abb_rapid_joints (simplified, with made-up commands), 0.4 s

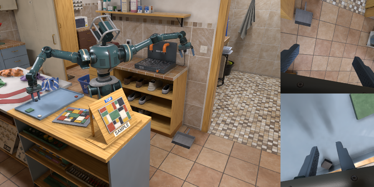R joints 64 124 -94 92 -75 64 -54, 118 -670 912, 0 0 -100, 32 -95 0, 36. L joints -23 116 25 57 94 -88 -82, 417 693 1183, 13 34 -93, 85 45 28, 110. Torso joints 405. Base. Camera 1971 -665 1756, -79 43 -44, 48 88 0
T_ROB_R: MoveAbsJ [63.6,124.0,-94.2,92.5,-75.1,63.8,-54.0], v10, fine, tool0;
T_ROB_R: g_MoveTo 36.2;
T_ROB_L: MoveAbsJ [-23.2,116.1,25.0,56.7,94.5,-88.1,-81.7], v10, fine, tool0;
T_ROB_L: g_MoveTo 110.0;
Set_torso [405.2];
Set_base [0.0,0.0,0.0];

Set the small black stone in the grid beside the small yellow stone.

T_ROB_R: MoveAbsJ [66.0,128.3,-96.4,94.6,-75.9,64.2,-73.9], v80, fine, tool0;
T_ROB_R: g_MoveTo 32.2;
T_ROB_L: MoveAbsJ [-23.1,116.1,25.0,56.7,94.4,-88.1,-81.7], v10, fine, tool0;
Set_base [0.1,0.1,0.0];
